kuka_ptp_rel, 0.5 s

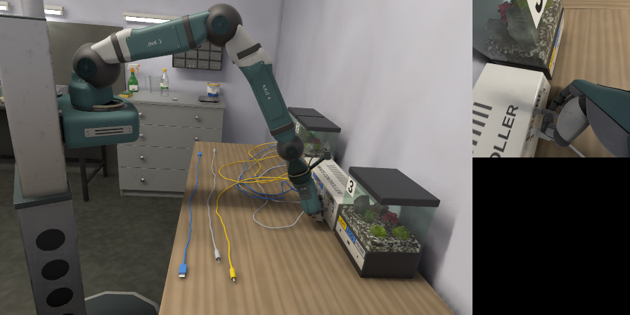R joints 36 63 88 3 110, 599 -364 30, 77 14 -63, -43 -61 -66, 0, tips 18 36 106, 18 56 109, 6 45 62. Torso joints 718. Base. Camera -91 -897 491, 53 77 -35, 84 -54 8

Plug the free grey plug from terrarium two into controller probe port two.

PTP_REL {A1 0.29, A2 -0.09, A3 0.52, A4 -0.29, A5 -0.10}
GRIP(10.0)
SET_thumb({thumb_x -3.1, thumb_y -32.1, thumb_z 17.4})
SET_index({index_x -6.6, index_y 32.3, index_z 17.7})
SET_middle({middle_x 0.0, middle_y -1.0, middle_z 2.9})
